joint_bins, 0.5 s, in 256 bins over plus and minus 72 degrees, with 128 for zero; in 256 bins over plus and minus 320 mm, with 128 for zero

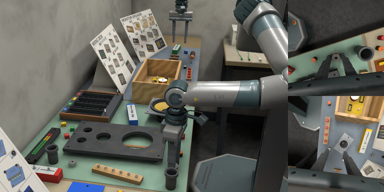R joints 104 52 -111 130 -90 77 -24, 464 -249 963, 0 0 -100, 98 18 0, 54. L joints 122 123 -132 109 70 -83 -6, 232 678 799, 0 0 -100, 0 100 0, 40. Torso joints 726. Base. Camera 29 1524 1451, 31 -85 -42, -94 -35 1

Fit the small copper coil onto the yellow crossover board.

128 128 128 128 128 128 128 108 128 127 128 128 128 128 128 0 128 128 128 128
